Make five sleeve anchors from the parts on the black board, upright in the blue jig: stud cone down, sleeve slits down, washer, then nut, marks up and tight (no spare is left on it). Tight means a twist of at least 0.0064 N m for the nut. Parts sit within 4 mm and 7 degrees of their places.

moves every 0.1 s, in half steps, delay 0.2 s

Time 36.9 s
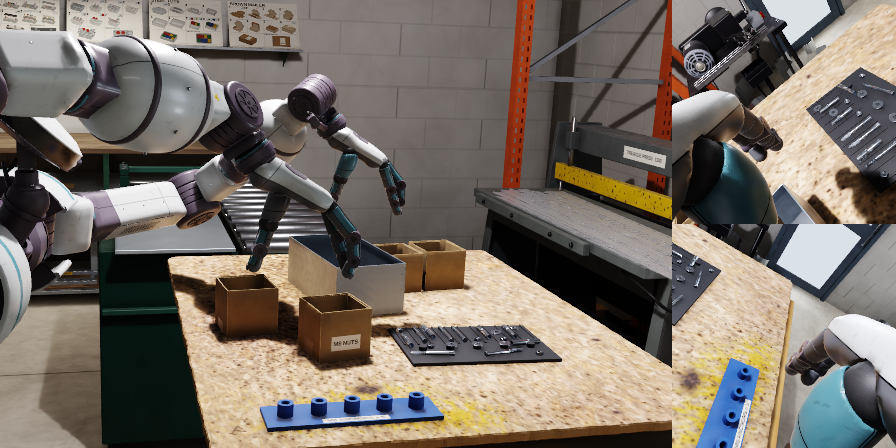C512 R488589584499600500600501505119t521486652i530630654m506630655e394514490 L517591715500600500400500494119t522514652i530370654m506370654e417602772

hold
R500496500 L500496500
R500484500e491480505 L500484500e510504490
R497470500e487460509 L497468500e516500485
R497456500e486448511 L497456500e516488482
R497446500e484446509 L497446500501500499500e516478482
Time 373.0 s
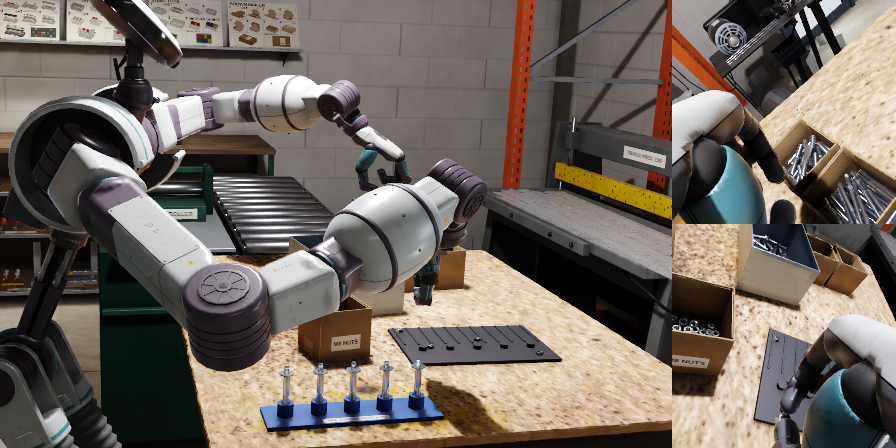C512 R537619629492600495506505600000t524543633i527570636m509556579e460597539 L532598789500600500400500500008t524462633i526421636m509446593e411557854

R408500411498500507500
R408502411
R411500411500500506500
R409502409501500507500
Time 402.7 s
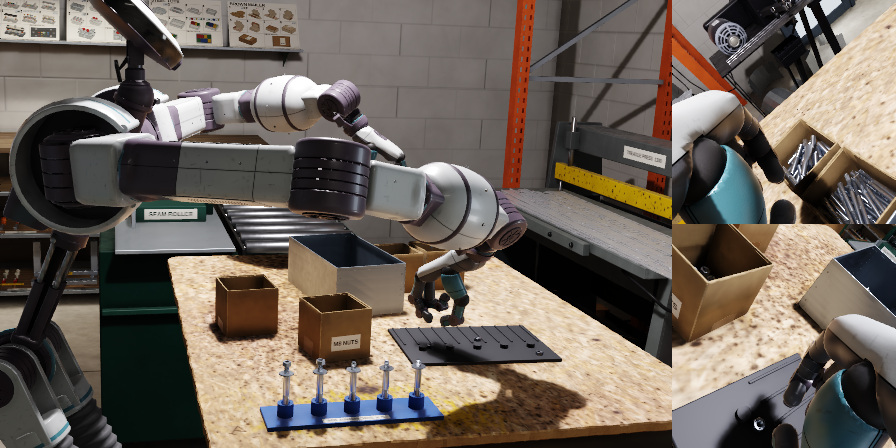C512 R553641668502600497433503574008t524538633i526579635m509554593e499554578 L532598789500600500400500500008t524462633i526421636m509446593e411557855

R493534498
R494532500501504501500
R499522501
R500516500
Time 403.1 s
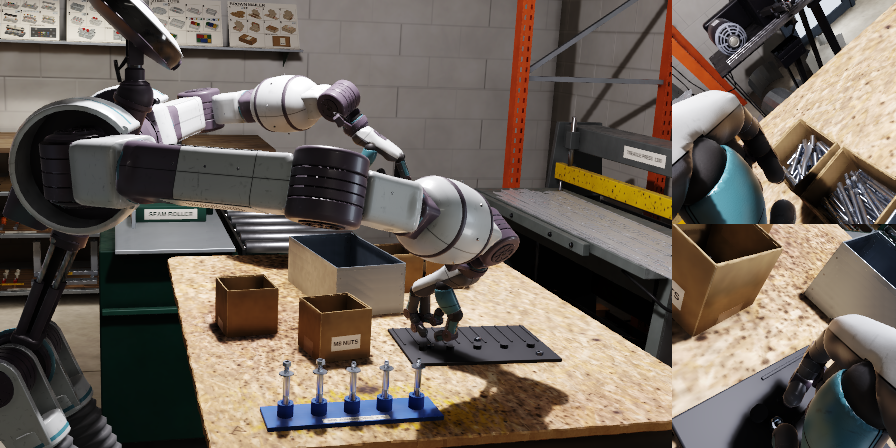C512 R551649668501600497437503578008t524538633i526579635m509554593e498558576 L532598789500600500400500500008t524462633i526421636m509446593e411557854

R500510500
R497506500
hold
hold
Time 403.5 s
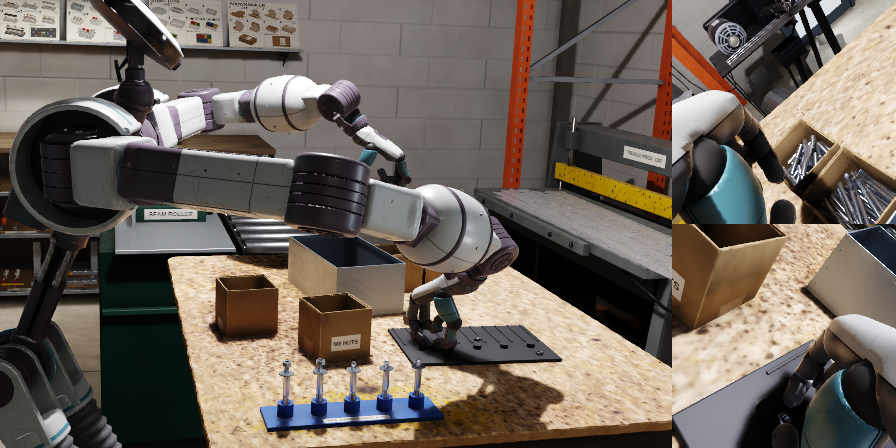C512 R551651668501600497437503578008t524538633i526579635m509554593e498560576 L532598789500600500400500500008t524462633i526421636m509446593e411557854

hold
R501502499i499500500
hold
R500504500
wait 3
R500502500t500503500i500497501
Rt500504500i500496501
Rt500504500i500496500
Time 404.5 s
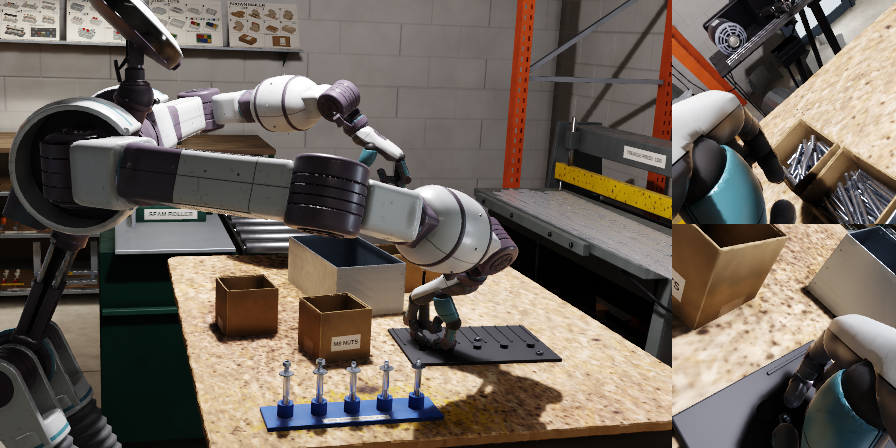C512 R551651668501600497437502578007t524538633i526578635m509554593e498560576 L532598789500600500400500500008t524462633i526421636m509446593e411557854

Rt500503500i501495500
Rt500503500i501495500
Rt500503500i501495500
Rt500499500i499500500
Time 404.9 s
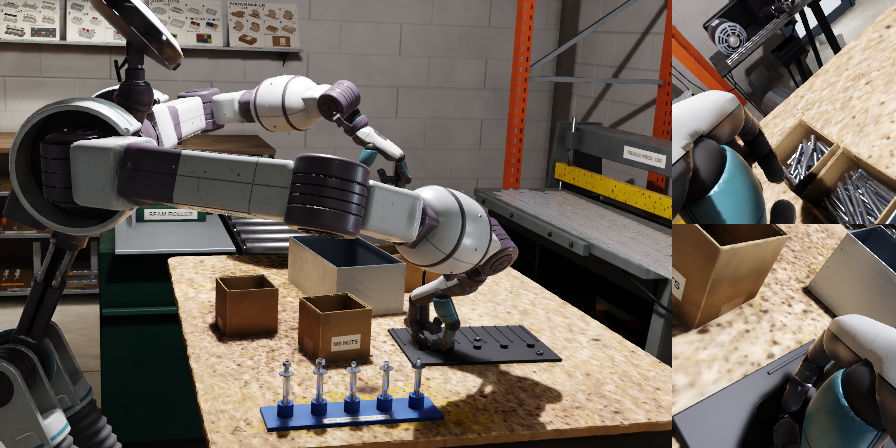C512 R551652667501600497437503578000t524543633i527572635m509554593e498560576 L532598789500600500400500500008t524462633i526421636m509446593e411557854

Rt500501499i500499499m500500499
R500502500t501502498i501497498m500500496
R501504499t501504498i501496498
Rm500500496
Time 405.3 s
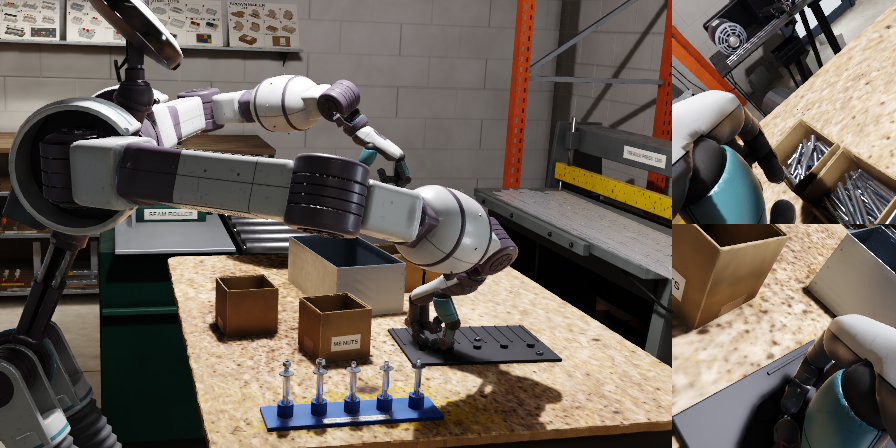C512 R551652668501600497437503578000t524543633i527571635m509554591e498560576 L532598789500600500400500500008t524462633i526421636m509446593e411557854

R500504500m500500496
Rt500504499m500500496
Rm500500496
R500502500m500500496
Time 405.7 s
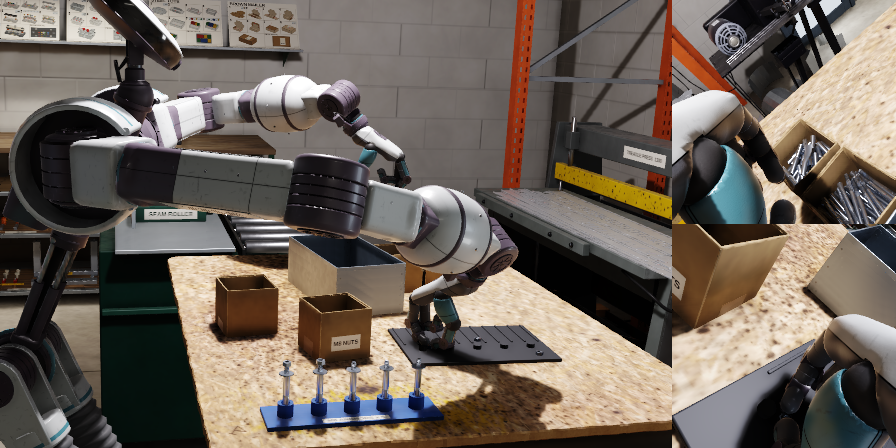C512 R551652667501600497437503578000t524543633i527571635m509554586e498561576 L532597789500600500400500500008t524462633i526421636m509446593e411557854

hold
Rm500500496
hold
hold
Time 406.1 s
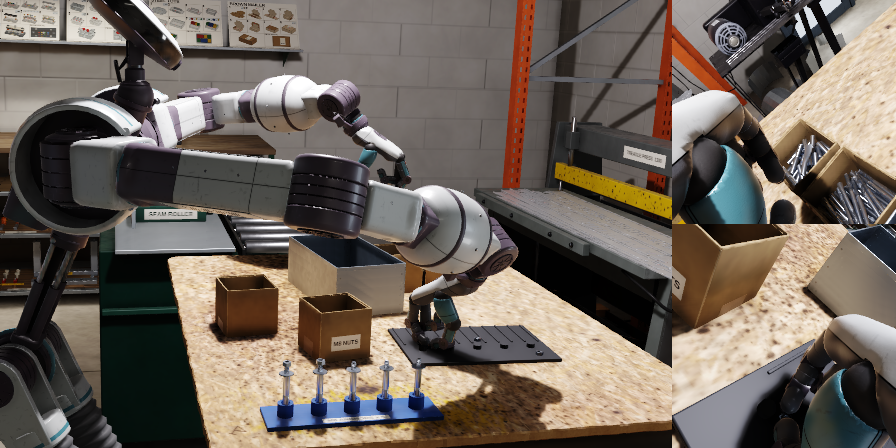C512 R551652667501600497437503578000t524543633i527571635m509555581e498561576 L532598789500600500400500500008t524462633i526421636m509446593e411557854

R500496500i500495498m500501499
R500492500
R500486500
R500480500
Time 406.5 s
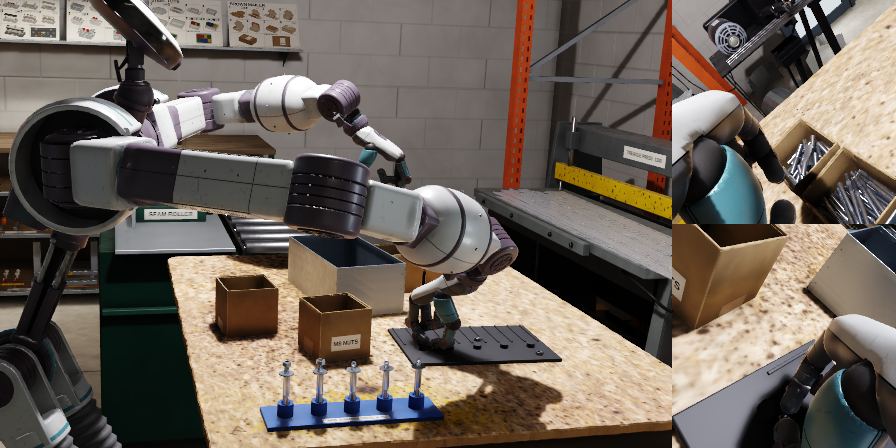C512 R551651667501600497437503578000t524543633i527570635m509555579e498560576 L532598789500600500400500500008t524462633i526421636m509446593e411557854

R499462499
R496444493e493466490
R489424477500504500500e482452473
R481410460499506501500e472450455
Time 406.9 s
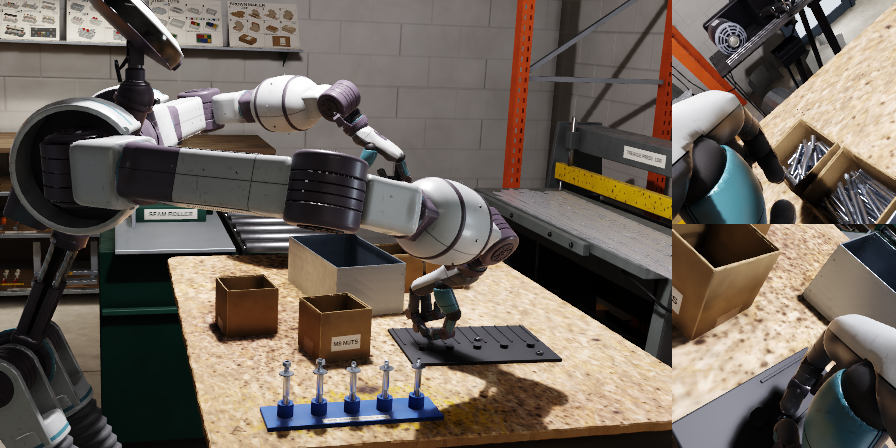C512 R551645667501600497437503578000t524543634i527570635m509555579e497559575 L532598789500600500400500500008t524462633i526421636m509446593e411557855

R474406443497510503500e461448444
R467412430496512504500e451456433
R460434414497514506500e440464425
R452468399496514507500e433486417
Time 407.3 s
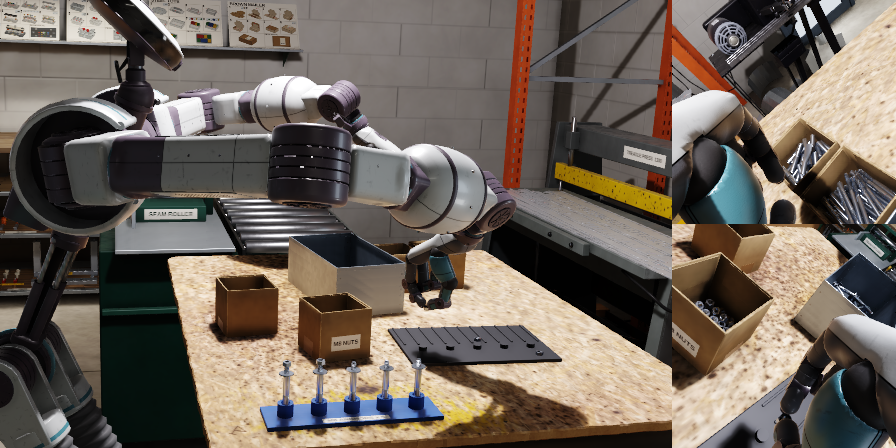C512 R546624656500600495443504582000t524543634i527570635m509555579e488545563 L532597789501600500400501500008t524462633i526421636m509446593e411557854

R453484391497516506500e425494414
R450500388496516507500e423504418
R450500388496516507500e419504422
R448502389496516507500e415504427
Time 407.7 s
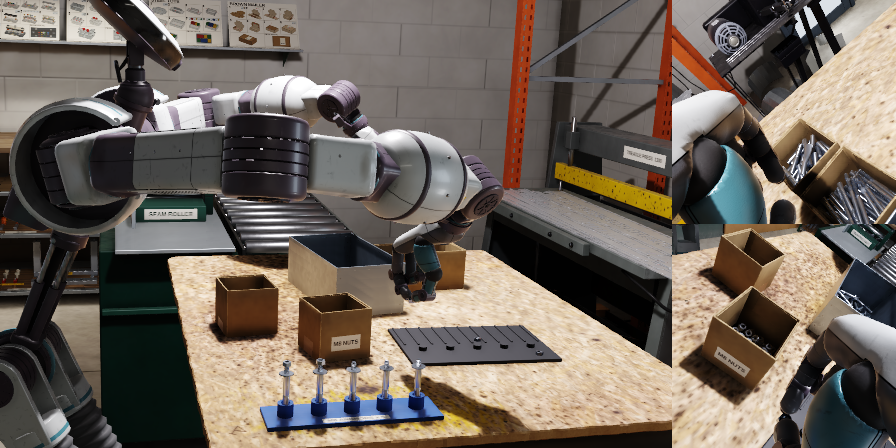C512 R536620637497600493451504587000t524543634i527570635m509555579e477543549 L532598789500600500400500500008t524462633i526421636m509446593e411558855

R448500389496516507500e414510432
R450498391496516507500e410510436
R450504391496518507500e414518444
R455504397496518507500e414516449
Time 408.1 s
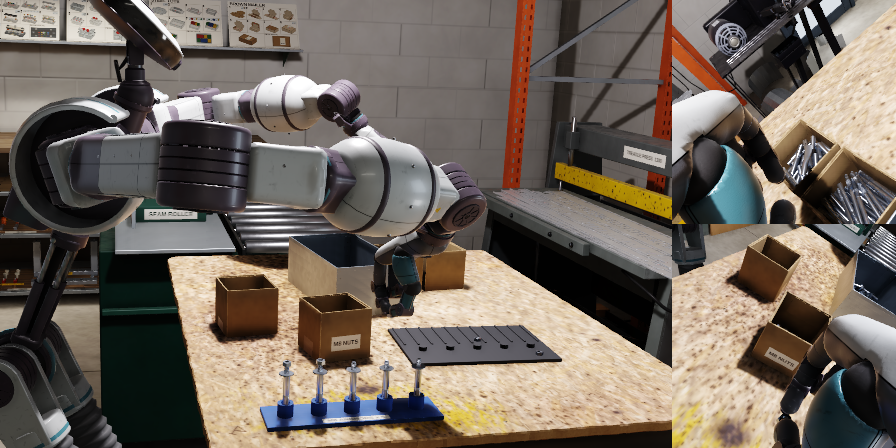C512 R524620611491599491463505593000t524543634i527570635m509555579e454545530 L532598789500600500400500500008t524462633i526421636m509446593e411557855

R462518415494518508500e432518462
R475526438496518507500
R488538467
R498538489497504503500
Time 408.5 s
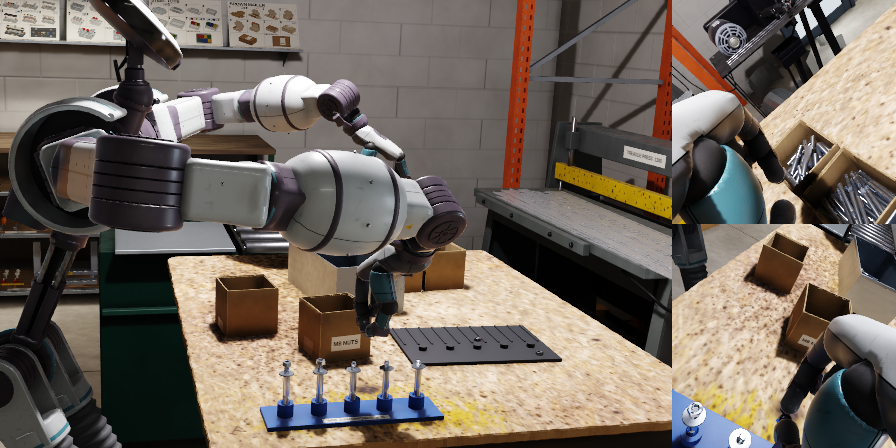C512 R515623592486598490475506597000t524543634i527570635m509555579e438549521 L532597789501600500400501500008t524462633i526421636m509446593e411557854

R501522501
hold
R500500500
hold
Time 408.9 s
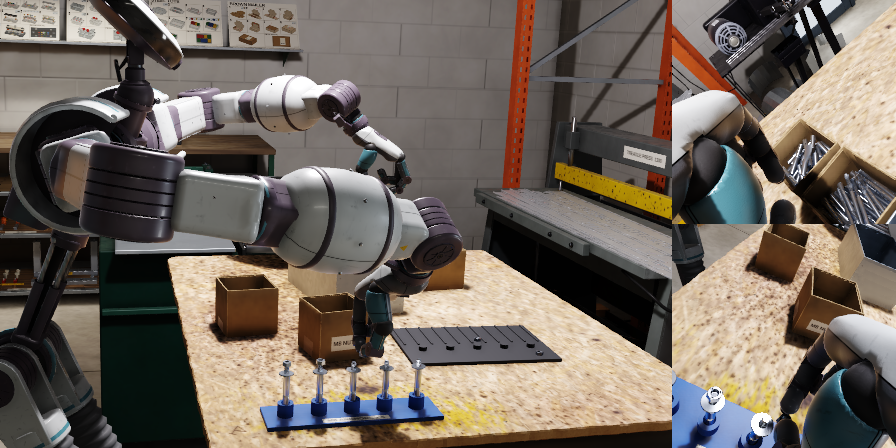C512 R515628591484598489477507597000t524542634i527570635m509555579e438551521 L532598789500600500400500500008t524462633i526421636m509446593e411557855

hold
hold
R497500500
R493500498501500499500
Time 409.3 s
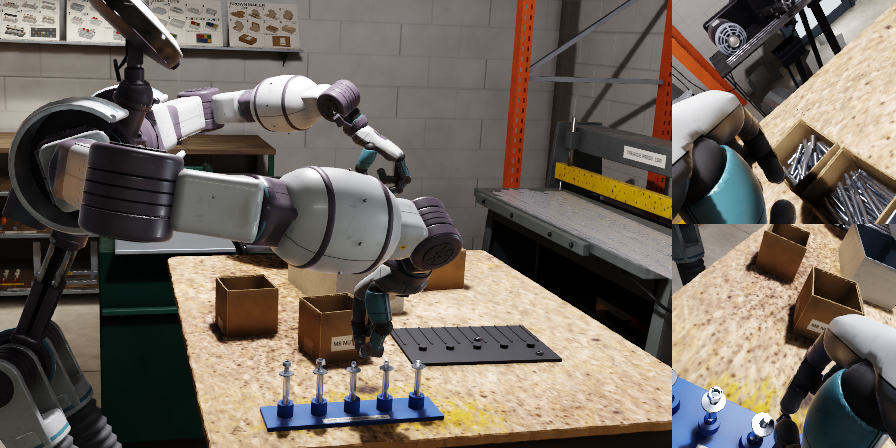C512 R515628591484598489477507597000t524542634i527570635m509555579e438551521 L532597789500600500400500500008t524462633i526421636m509446593e411557854

R490502498502500496500
R489502497
R489502497
R490502498
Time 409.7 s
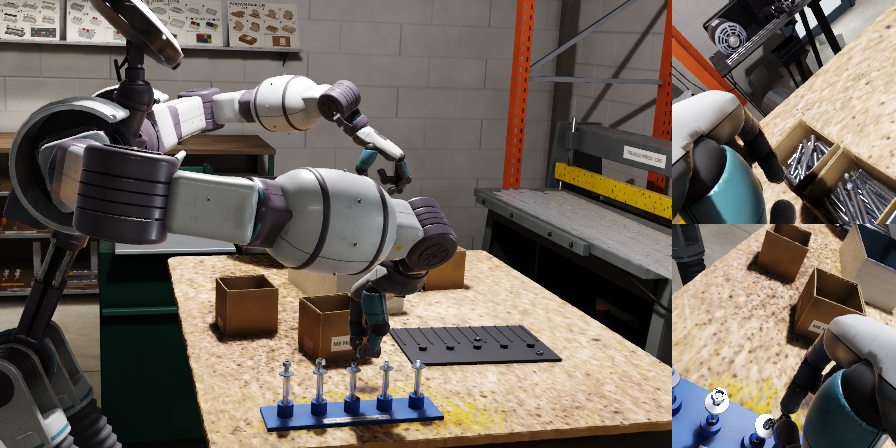C512 R513628590486599490477507597000t524542634i527570635m509555579e436552520 L532598789500600500400500500008t524462633i526421636m509446593e411557854

R494504500
R494504500
R497504500i501497499
R499504499
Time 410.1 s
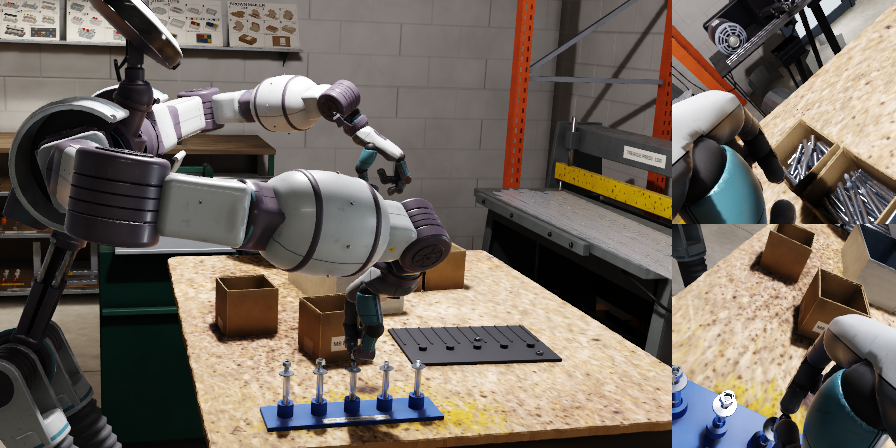C512 R511629590486599490477507597000t524542634i527570635m509555579e434552519 L532598789500600500400500500008t524462633i526421636m509446593e411557854

R500506500
R500506500t501505497i500496498
R500504500
R500504500
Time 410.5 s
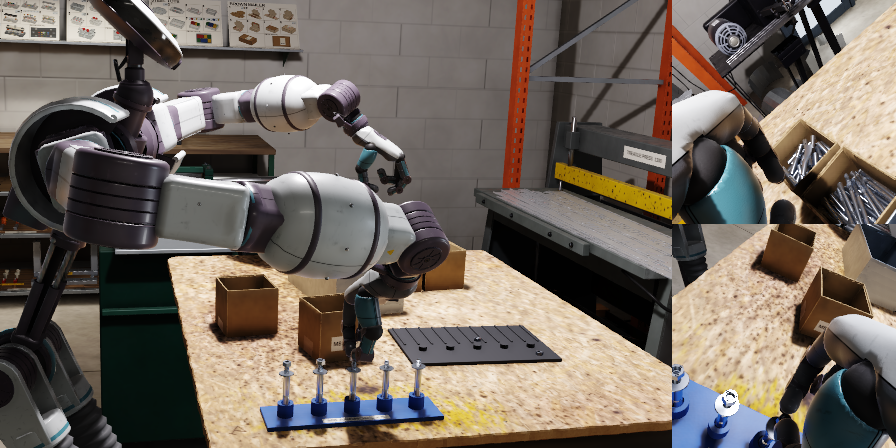C512 R511630590486599490477507597000t524543633i527571636m509555579e434553519 L532598789500600500400500500008t524462633i526421636m509446593e411557854

R500504500
R500500500
hold
hold
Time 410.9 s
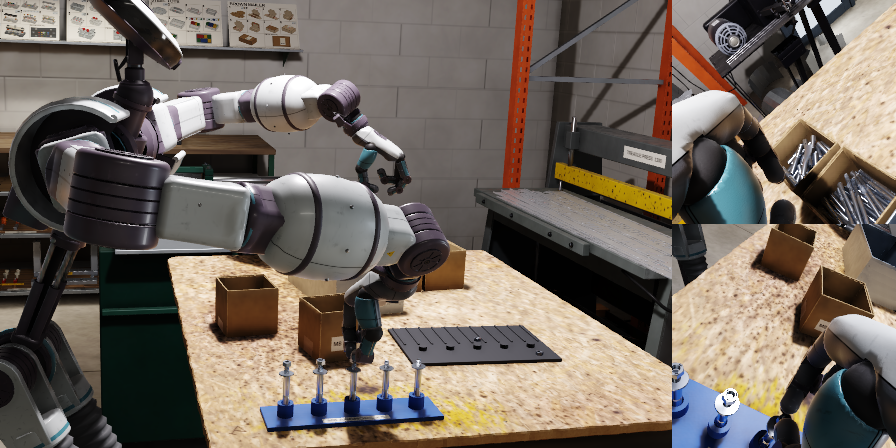C512 R511630590486599490477507597000t524543633i527571636m509555579e434553519 L532598789500600500400500500008t524462633i526421636m509446593e411557854

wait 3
R501500499500516500500
R501500499500532500500
R500500497500538500500
R499500499500540500500
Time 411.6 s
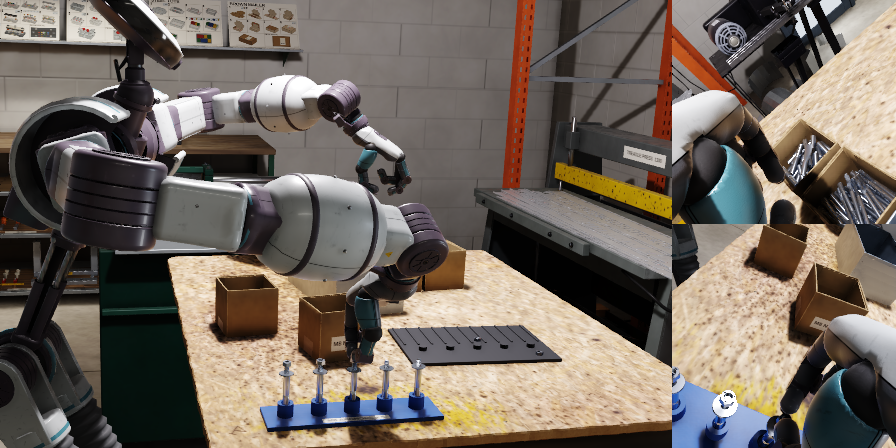C512 R511630590485598491485507599000t524543633i527571636m509555579e433553519 L532598790500600500400500500008t524462633i526421636m509446593e411557854

R500500497501540499500
R500500497501540499500
R500500497501538499500
R500500497501536499500
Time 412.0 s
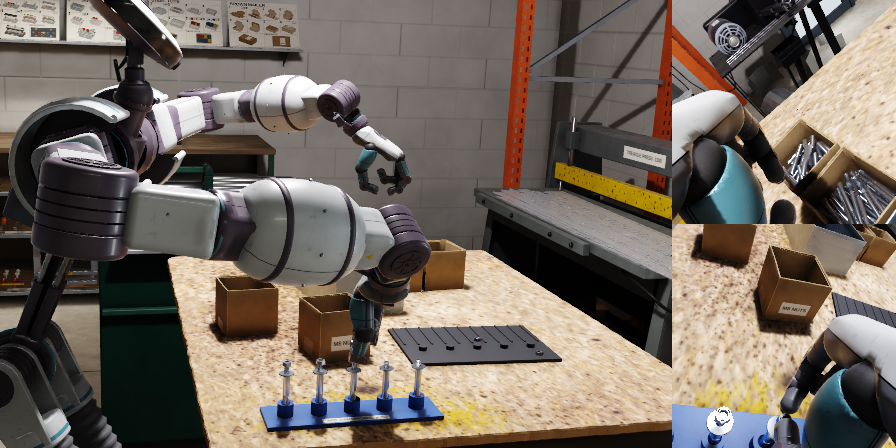C512 R511630590483598496517507598000t524543633i527571636m509555579e423556515 L532598789500600500400500500008t524462633i526421636m509446593e411557854

R499500499501522499500
R499500499500508500500
hold
R501500501500500500500
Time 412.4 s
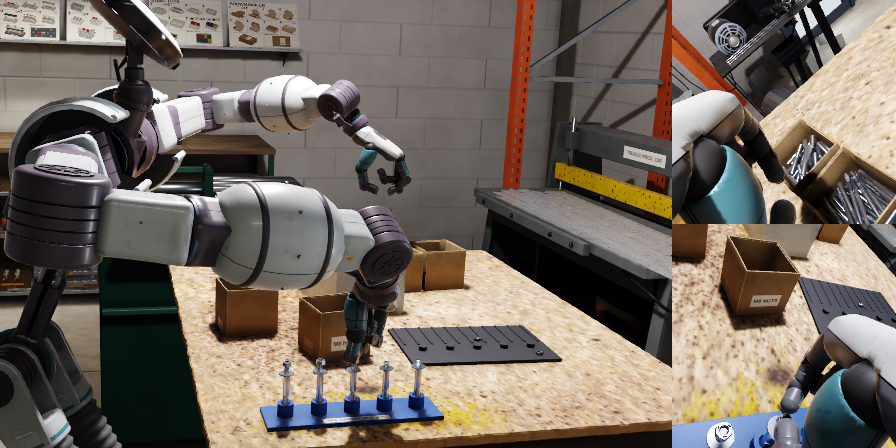C512 R511630590482598499534507594000t524543633i527571636m509555579e418558514 L532597789500600500400500500008t524462633i526421636m509446593e411557854

hold
hold
hold
R500496500
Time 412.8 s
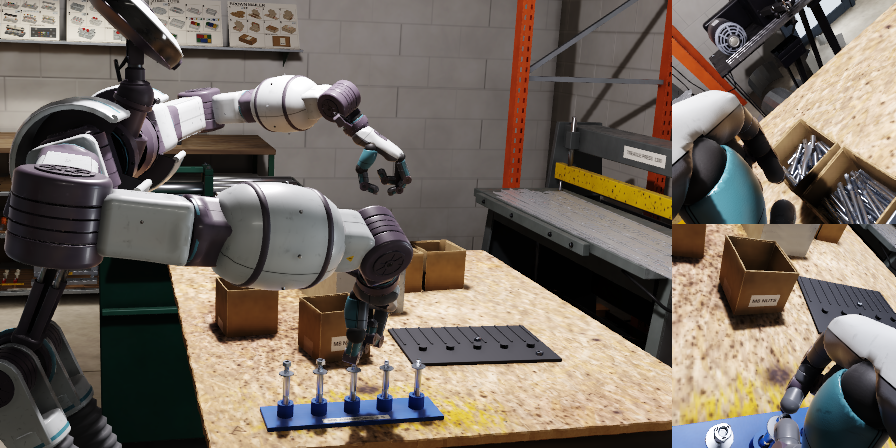C512 R511630590482598499534507594000t524543633i527571636m509555579e418558514 L532598789500600500400500500008t524462633i526421636m509446593e411557854

R500492500
R500490500
R500492500
R500494500
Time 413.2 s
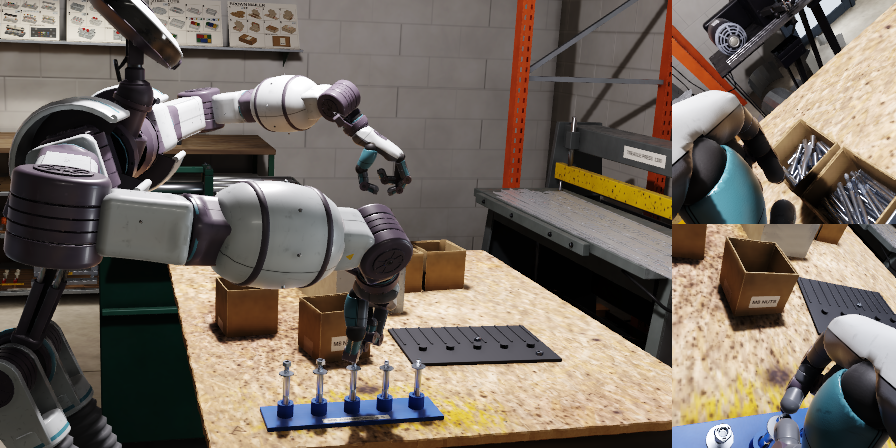C512 R511629590482598499534507594000t524543633i527571636m509555579e417558514 L532598789500600500400500500008t524462633i526421636m509446593e411557854

hold
hold
hold
R500504500
R500508500
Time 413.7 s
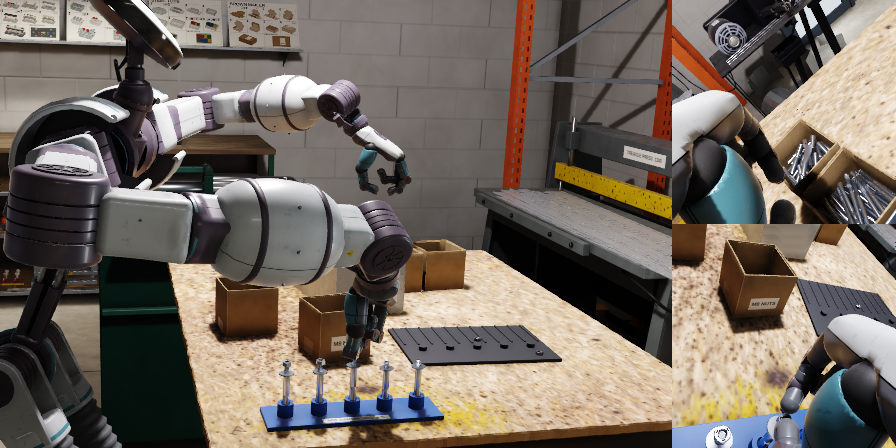C512 R511628590482598499534507594000t524543633i527571636m509555579e417558514 L532598789500600500400500500008t524462633i526421636m509446593e411557854

R500508500
R500506500
Re499490499
hold
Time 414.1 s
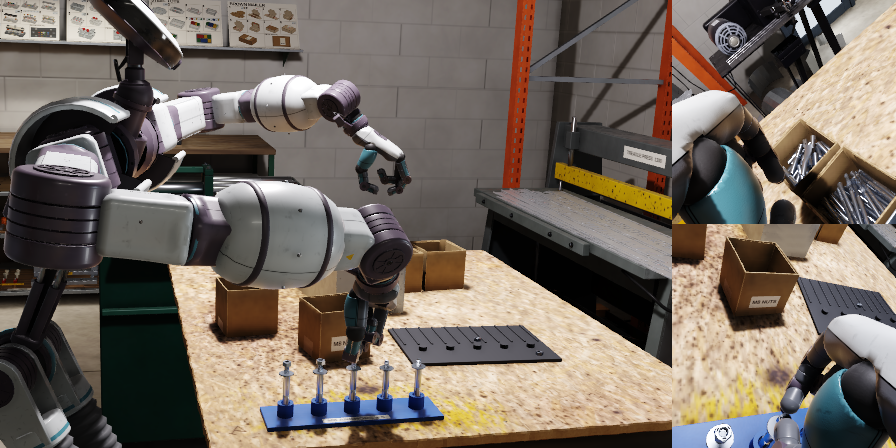C512 R511630590482598499534507594000t524543633i527571636m509555579e418558514 L532598789500600500400500500008t524462633i526421636m509446593e411557854

hold
hold
hold
R500500500t501504499
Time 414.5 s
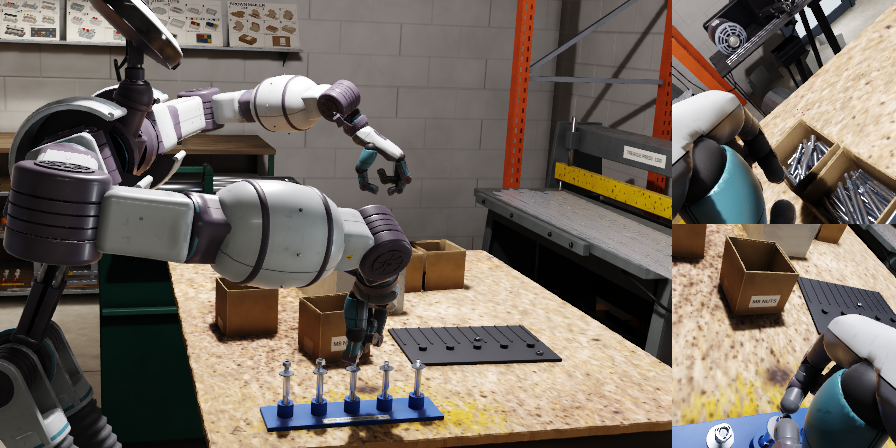C512 R511630590483598499534507594000t524543633i527571636m509555579e418557514 L532598789500600500400500500008t524462633i526421636m509446593e411557854

Rt500501500i500499500
Rt500499500i500501500
hold
Rt500498500i500502500
Rt500496500i499505500m500499505
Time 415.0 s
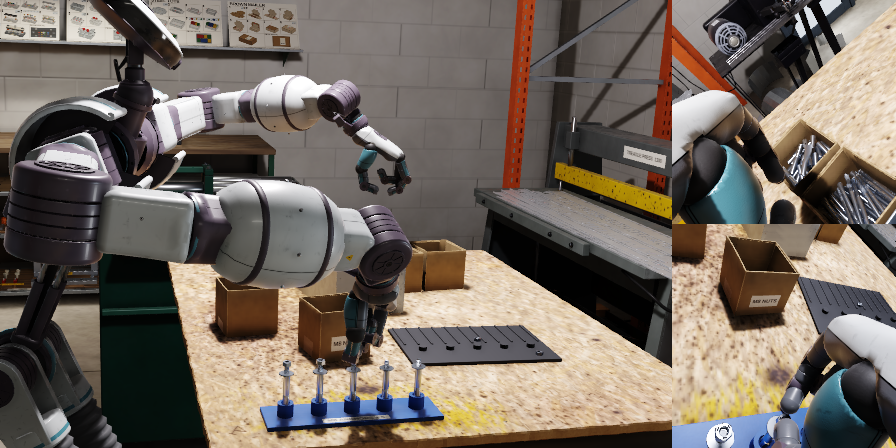C512 R511630590482598499534507594000t524542633i527571636m509555579e418557514 L532598789500600500400500500008t524462633i526421636m509446593e411557854

Rt500494500i499507500m500498509
Rt500496500m500498509
Rt500499500m500500508
hold
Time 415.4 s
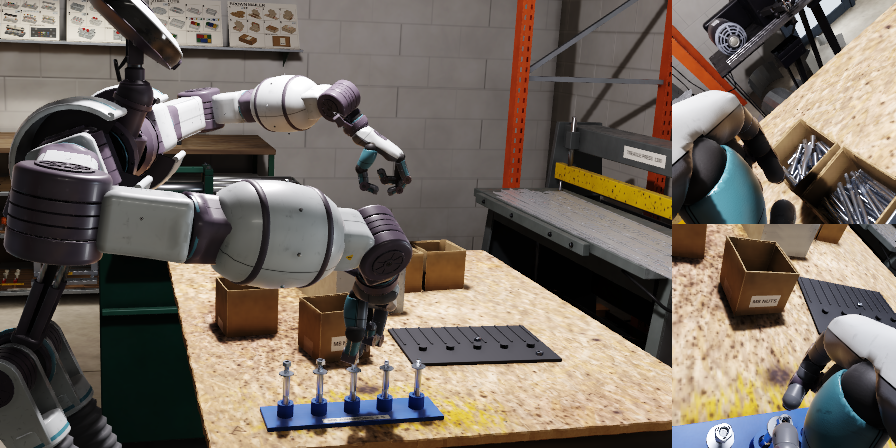C512 R511630590482598499534507594008t524537633i526578636m509553587e418557514 L532598789500600500400500500008t524462633i526421636m509446593e411557854

Ri500500499m500501503
hold
R500498500
R500496500
R500488500
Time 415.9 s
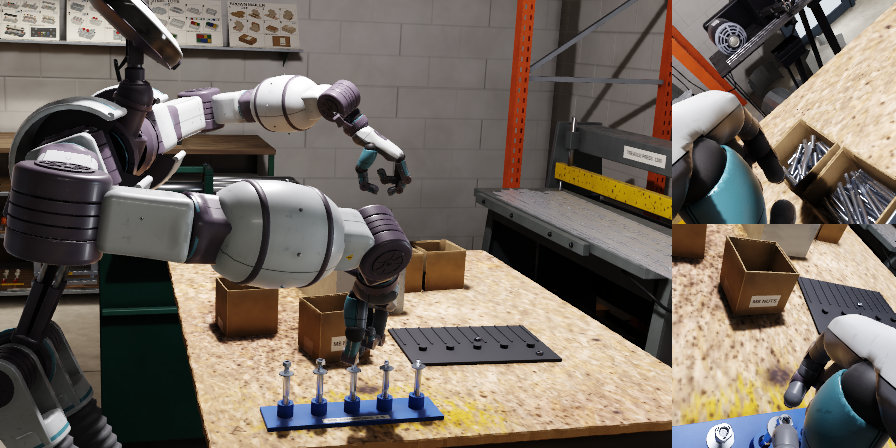C512 R511630590482598499534507594008t524538633i526578635m509554592e418557514 L532598789500600500400500500008t524462633i526421636m509446593e411557854

R500470500
R503452506500498500500
R520452530500486497500
R541464558500474494500
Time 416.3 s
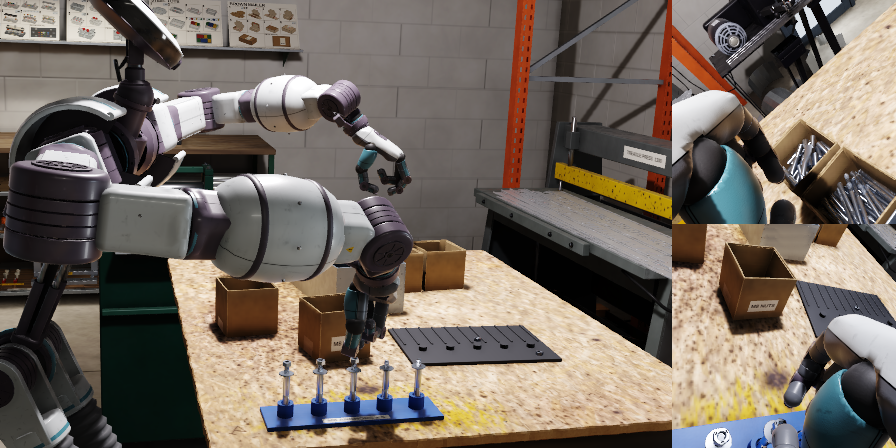C512 R511624590483598499533506594008t524538633i526578635m509554592e417556514 L532597789500600500400500500008t524462633i526421636m509446593e411557854

R563482581500474494500
R572496594500480494500e610464545
R575502600500482494500e613464553
R572500597502484496500
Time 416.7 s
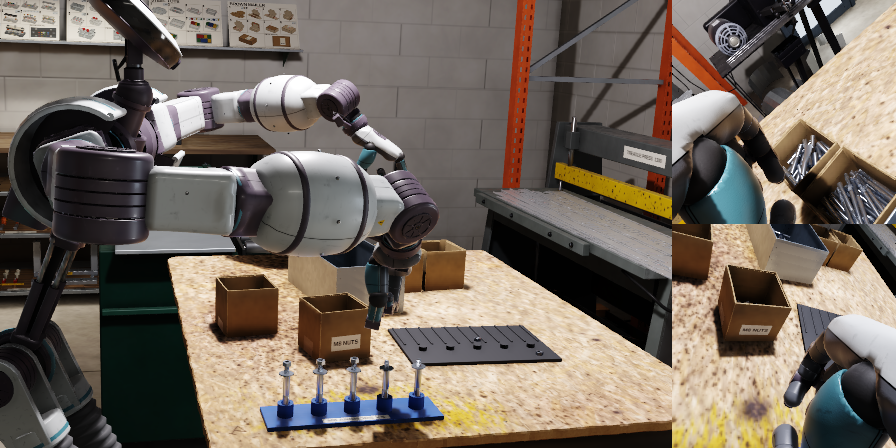C512 R523619605487599497517505598008t524538633i526578635m509554592e437549520 L532598789500600500400500500008t524462633i526421636m509446593e411557854

R570500598502484496500m500500501
R572498597502484496500e605488571
R573500599500484494500e599484577
R573502599500486494500e595494581
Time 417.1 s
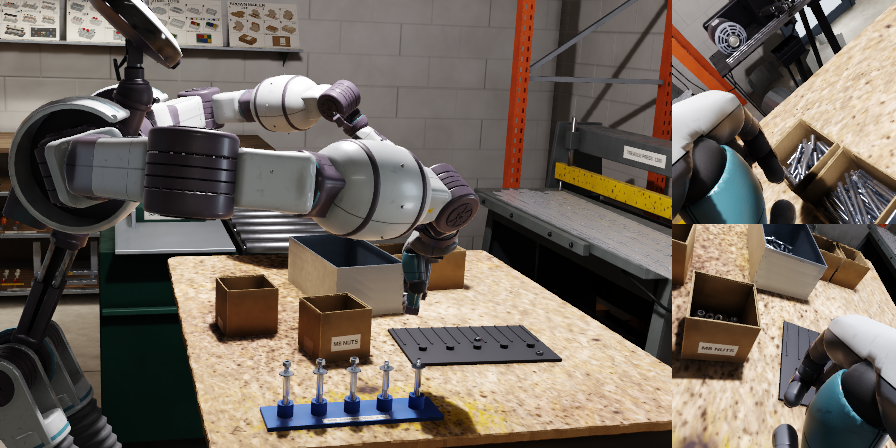C512 R539619626490599496505504600008t524538633i526578635m509554593e460545534 L532597789500600500400500500008t524462633i526421636m509446593e411557854

R573498599502486493500e591500585
R572500597503484494500e588504591
R572500597500484494500e580504595
R572502597500484494500e577510600
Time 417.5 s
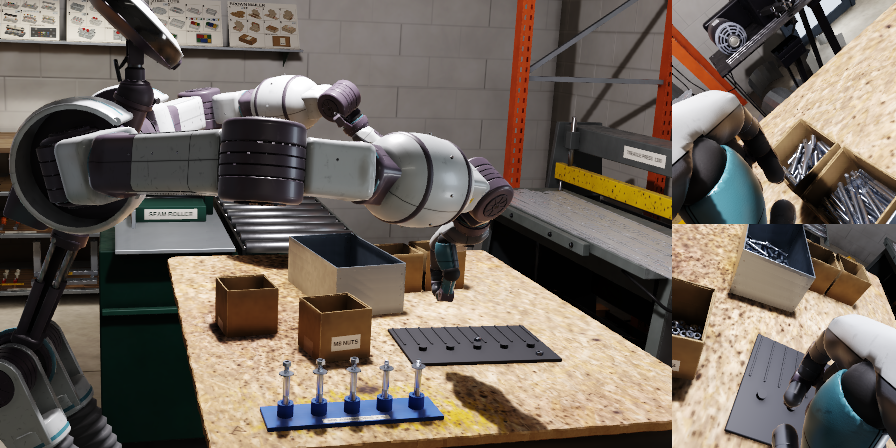C512 R555619647493600496493504600008t524538633i526578635m509554593e480544553 L532598789500600500400500500008t524462633i526421636m509446593e411557854

R573502599502484493500e572512606
R571514596500484494500e566520608
R567532588502482493500e559532607
R556560574503482494500e549550596
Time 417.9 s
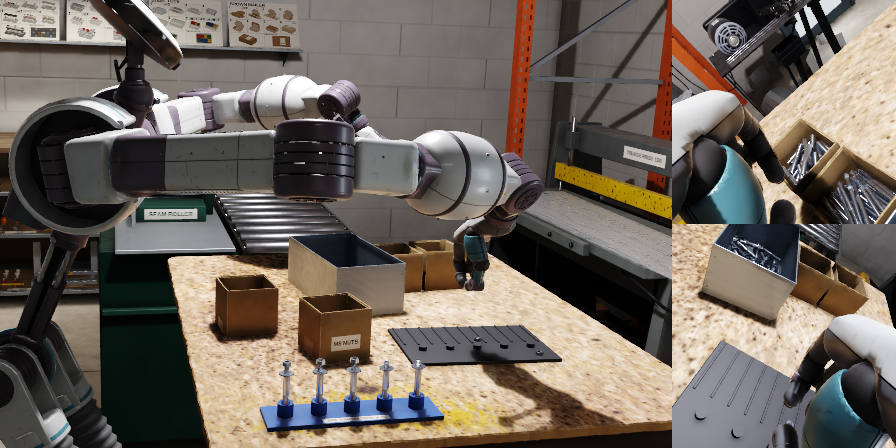C512 R568620665496600496483504598008t524538633i526578635m509554593e493546569 L532598789500600500400500500008t524462633i526421636m509446593e411557854

R541568552503486494500e533548573
R525570529500490494500e521544549
R511562509499494496500e509534524
R503546500e503522509
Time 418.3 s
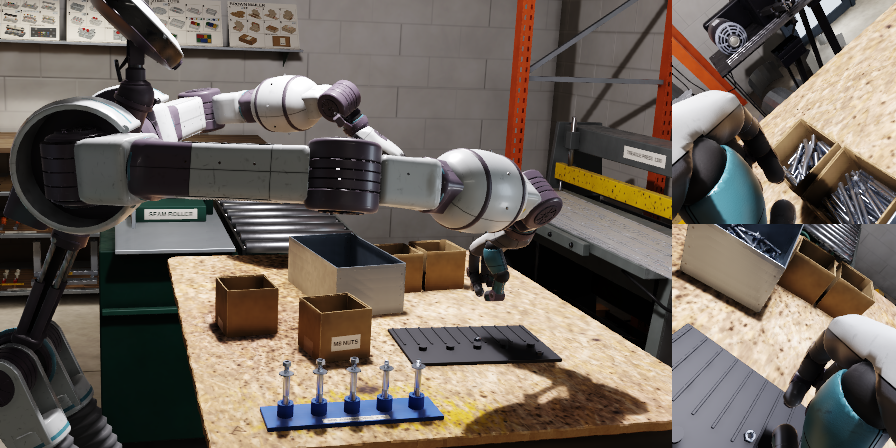C512 R580633680499600497471503596008t524538633i526578635m509554593e504557592 L532598790500600500400500500008t524462633i526421636m509446593e411557854

R500520497
R497508500
hold
hold
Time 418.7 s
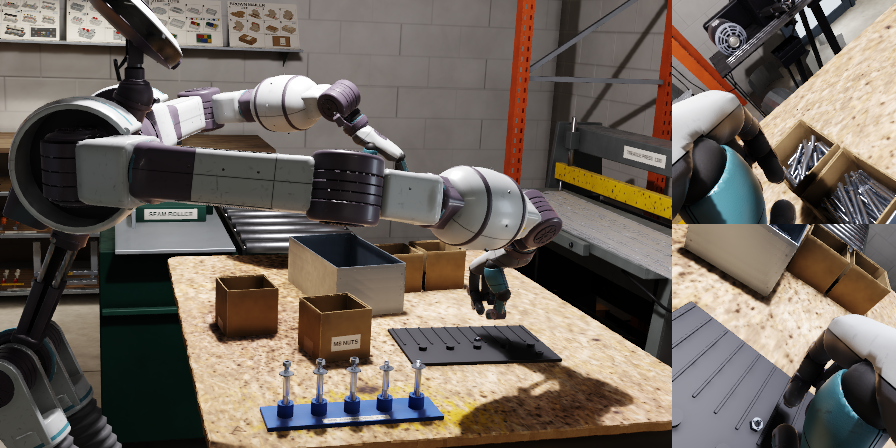C512 R580640680500600496470503595008t524538633i526578635m509554593e505560593 L532597789500600500400500500008t524462633i526421636m509446593e411557854

R497512500
R493524501500498500500
R490536501
R490538501500496500500
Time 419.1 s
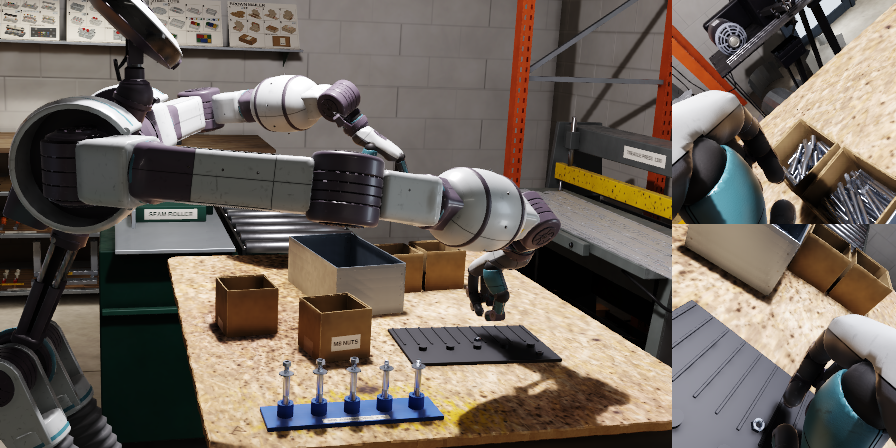C512 R579642680500600496469504595008t524538633i526578635m509554593e505562593 L532598789500600500400500500008t524462633i526421636m509446593e411557854

R492536500
R496530501e500512500
R499522501e500506503
R499516501e500506503
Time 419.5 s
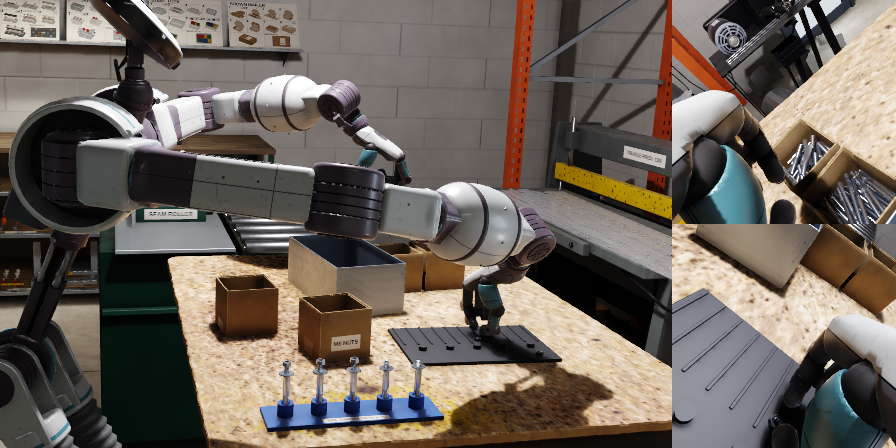C512 R577649680501600496468504595008t524538633i526578635m509554593e505566593 L532597789500600500400500500008t524462633i526421636m509446593e411557854

R500506500501500499500e500502500
R497508500
R500504500
hold
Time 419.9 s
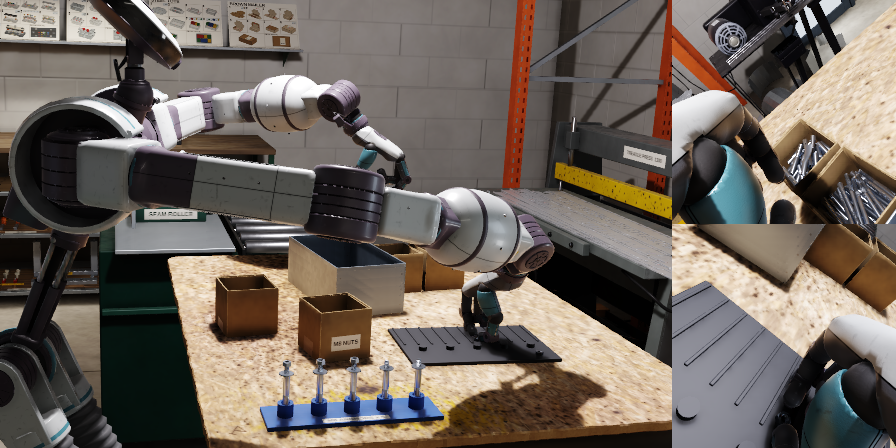C512 R577652681501600497468503595008t524538633i526578635m509554593e505567593 L532598789500600500400500500008t524462633i526421636m509446593e411557854

hold
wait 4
R500502500
hold
R500502500
